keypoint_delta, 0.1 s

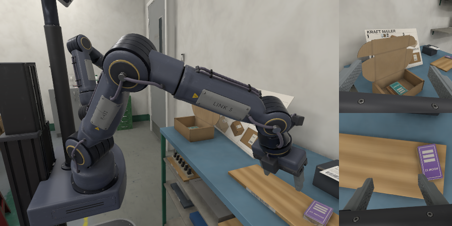R 308 309 456, 41 87 27, 55 0 -83, 73. L -99 103 1159, 94 7 -34, -34 2 -94, 110. Base. Camera 406, 0 26 96, 100 0 0

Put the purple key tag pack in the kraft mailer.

R518501452495502499498502501 L500500500501500500501500500 B500500500
